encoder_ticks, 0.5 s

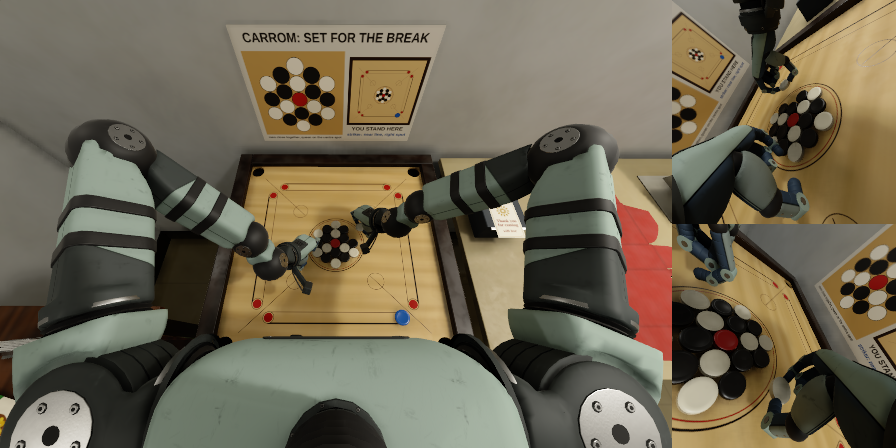R joints 102 24 37 113 12 33 -53, 453 -76 23, 1 0 -100, 84 55 0, 15, tips 14 20 90, 14 58 91, 6 38 54, -8 35 48. L joints 102 20 33 132 15 54 -40, 357 76 29, 0 0 -100, -87 49 0, 21, tips 14 -16 90, 14 -62 91, 6 -37 62, -8 -34 55. Torso joints 728. Base. Head 0 62. Camera 120 0 682, 47 0 -88, 0 -100 0
3204,2321,2465,3337,2185,2426,1447,15,14,20,90,14,58,91,6,38,54,-8,35,48,3212,2279,2425,3548,2223,2659,1591,21,14,-16,90,14,-62,91,6,-37,62,-8,-34,55,728,0,0,2048,2047,2754

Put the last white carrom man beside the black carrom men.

3170,2285,2483,3324,2219,2473,1513,0,14,23,89,15,54,90,6,38,54,-8,35,48,3363,2598,2195,3586,1988,2472,1177,21,13,-16,90,14,-63,91,6,-37,62,-8,-34,55,728,0,0,2048,2047,2753
